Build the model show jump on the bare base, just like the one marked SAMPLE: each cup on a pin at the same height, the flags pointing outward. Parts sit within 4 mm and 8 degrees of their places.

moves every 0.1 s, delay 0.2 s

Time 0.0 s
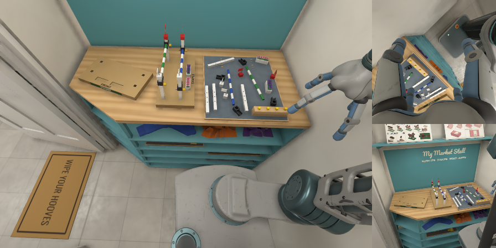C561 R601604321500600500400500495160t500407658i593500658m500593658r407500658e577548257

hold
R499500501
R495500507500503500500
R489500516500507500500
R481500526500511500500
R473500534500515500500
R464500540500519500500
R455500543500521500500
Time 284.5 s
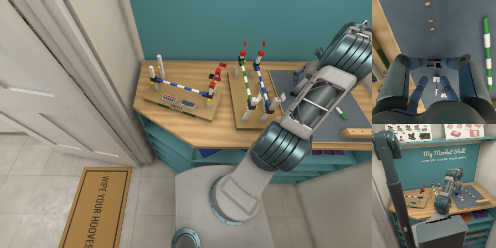C561 R640656387499600500555501416050t500465658i534500657m500534657r465500657e596571334

hold
hold
hold
hold
hold
R500509500
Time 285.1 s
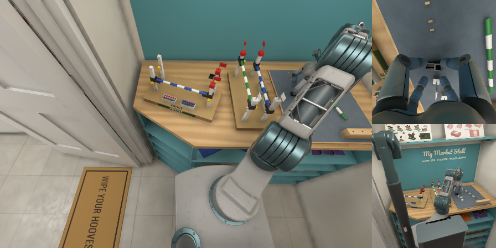C561 R639657388500600500555500417050t500465658i534500657m500534657r465500657e596571334

R500518500
R500519500499500500500
R500514500
hold
hold
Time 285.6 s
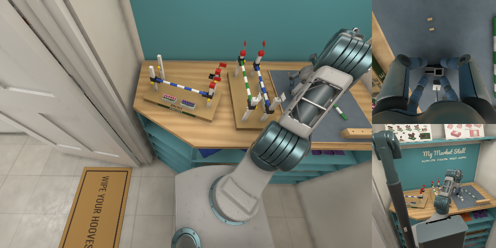C561 R639663388500600500555500417050t500465658i534500657m500534657r465500657e597572335

R500500500
hold
Rt500505500i495500500m500495500r505500500
hold
Rt500505500i495500500r505500500
Rt500505500i495500500m500495500r505500500
Rt500505500i495500500m500495500r505500500
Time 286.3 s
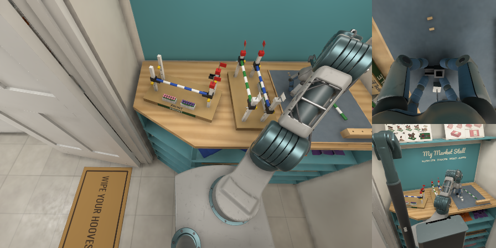C561 R639664388500600500555500417043t500469658i531500657m500531657r468500657e597573336

Rt500505500i499500500m500500501r505500500
Rt500506500m500501500r505500500
Rt500502499i496500499m500496499r502500499
Rt500504498i490500497m500490496r506500497
hold
Ri492500497
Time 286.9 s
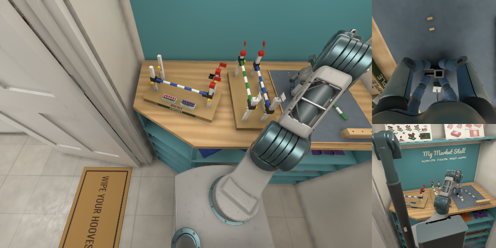C561 R639664388500600500555500417035t500475658i528500658m500529658r474500658e597573336

Ri493500497m500493497
hold
R500498500
R500496500
R500493500
R499490500500499500500
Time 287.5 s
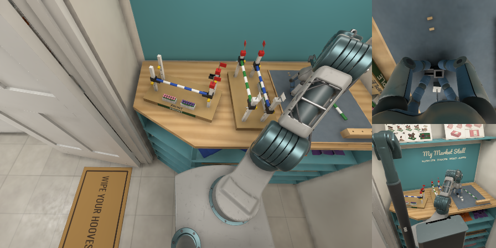C561 R639664388500600500555500417033t500476657i527500658m500528657r474500657e597573336

R496483500500496500500
R491475501500490500500
R480470503500477500500
R470470504500465500500
R465473505500458500500e484483490
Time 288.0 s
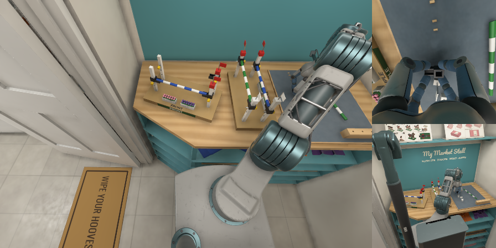C561 R637655388500600500564500423033t500476657i527500658m500528657r475500657e593568333

R465476505500455501500
R465478504499454501500
R464479505499454500500
R463479505500454500500
R465479505500454501500
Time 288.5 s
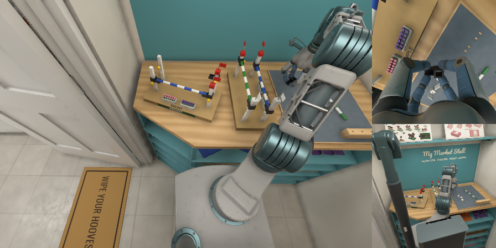C561 R618642391500600500600500493033t500476657i527500658m500528657r475500657e583560328

R465479505499454501500
R464479506499454500500
R462478505500455500500
R460476505500457500500
R454474506500466500500
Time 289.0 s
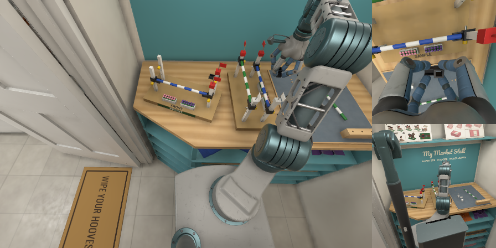C561 R599630393501600500571500571033t500476657i527500658m500528657r475500657e575556325

R447472508499476501500i493501497m500493498r505501498e482498501
R442472508499482501500i493501497r505501498e480499504
R441475508500485500500i493501497r505501498e477499506
R438480509500486500500i493501498r505501499e474500509
R437484509500486500500i493501498r505501499e464498511
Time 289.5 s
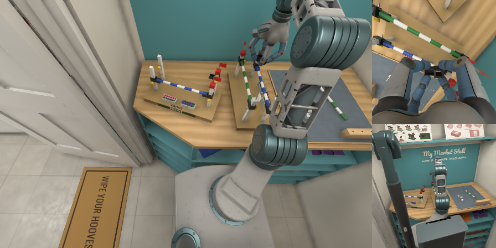C561 R571616397500600500526500597033t500476657i527500657m500528658r474500657e564554326

R437489509500486500500i493501498r505501498e457496511
R434493509500486500500i493501498r505501498e460498512
R435498508500486500500i493502498r505502498e468503514
R436503509500487500500i493502498r505502498e471507515
R436507509500487500500i493502498r505502498e469508517
